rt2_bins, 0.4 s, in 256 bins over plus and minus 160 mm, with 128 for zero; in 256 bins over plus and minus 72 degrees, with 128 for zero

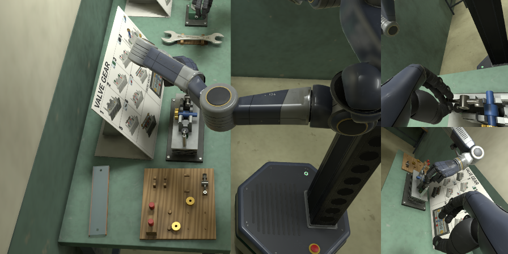R 431 -331 223, 12 27 -96, 37 88 29, 32, tips 15 24 124, 24 70 125, 6 70 125, -10 40 66, -21 39 59. L 474 -63 143, -7 0 -100, 87 50 -6, 0, tips 15 -37 124, 24 -53 126, 6 -52 125, -10 -43 56, -22 -42 51. Base. Camera 417 814 1217, 3 -56 -83, -100 -5 0

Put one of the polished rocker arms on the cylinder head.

0 128 128 128 128 128 128 171 128 128 128 128 128 128 128 128 128 128 128 128 128 128 128 131 129 119 128 132 126 255 128 128 128 128 128 128 128 128 128 128 128 128 128 128 129 128 128 128
